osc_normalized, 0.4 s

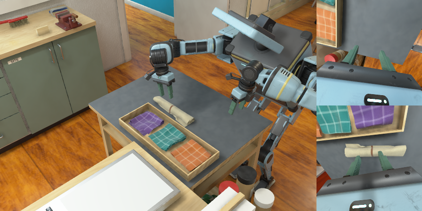R 593 -223 967, 0 19 -98, 10 -98 -19, 51. L 473 116 1001, 13 -17 -98, -99 1 -13, 61. Base. Camera 1403 745 1890, -48 -62 -62, -76 65 -6

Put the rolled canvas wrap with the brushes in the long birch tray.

[-0.049, -0.073, -0.032, -0.066, -0.123, 0.390, 0.02, 0.067, -0.241, -0.049, 0.007, -0.032, 0.001, -0.11, 0.000, 0.000, 0.000]
